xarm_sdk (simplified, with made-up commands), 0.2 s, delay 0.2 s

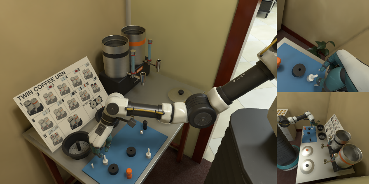R 590 -80 96, 0 0 -100, 54 84 0, 8, tips 15 31 124, 16 63 126, 6 44 74, -10 40 67, -22 39 60. Base. Camera 390 397 833, 9 -76 -64, -99 -12 1
arm.set_servo_cartesian([590.5, -80.2, 95.8, 180.0, 0.2, 147.3])
arm.set_gripper_position(69)
arm.move_thumb(14.9, 30.5, 124.2)
arm.move_index(15.5, 62.7, 125.6)
arm.move_middle(5.8, 43.8, 74.4)
arm.move_ring(-9.7, 40.1, 66.6)
arm.move_little(-21.6, 38.8, 59.8)
base.move(0.0, 0.0, 0.0)

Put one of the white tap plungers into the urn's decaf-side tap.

arm.set_servo_cartesian([590.1, -81.1, 65.3, 180.0, 0.1, 147.3])
arm.set_gripper_position(66)
arm.move_thumb(14.7, 30.7, 124.6)
arm.move_index(15.3, 63.1, 125.7)
arm.move_middle(5.7, 43.7, 74.2)
arm.move_ring(-9.8, 39.4, 66.0)
arm.move_little(-21.4, 38.8, 59.9)
